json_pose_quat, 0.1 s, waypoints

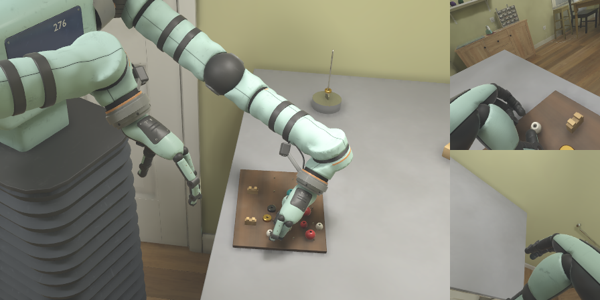R 483 -146 308, 0 0 -100, 100 0 0, 81, tips 13 -10 103, 18 89 104, 3 90 105. L 533 114 25, -40 -11 -91, -28 96 1, 14, tips 14 -21 90, 14 -58 91, 5 -37 62. Base. Camera 923 -671 875, -44 67 -60, 84 55 0
{"right": {"position": [0.483, -0.146, 0.308], "rotation": [0.001, -0.707, -0.707, 0.001], "gripper": 0.081, "thumb": [0.013, -0.010, 0.103], "index": [0.018, 0.089, 0.104], "middle": [0.003, 0.090, 0.105]}, "left": {"position": [0.533, 0.114, 0.025], "rotation": [0.212, 0.140, -0.967, 0.028], "gripper": 0.014, "thumb": [0.014, -0.021, 0.090], "index": [0.014, -0.058, 0.091], "middle": [0.005, -0.037, 0.062]}, "base": [0.000, 0.000, 0.000]}

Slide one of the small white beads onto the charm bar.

{"right": {"rotation": [0.001, -0.707, -0.707, 0.000]}, "left": {"position": [0.525, 0.111, 0.007], "rotation": [0.214, 0.130, -0.968, 0.026], "gripper": 0.013, "index": [0.014, -0.059, 0.092], "middle": [0.005, -0.037, 0.063]}, "base": [0.000, -0.001, -0.001]}
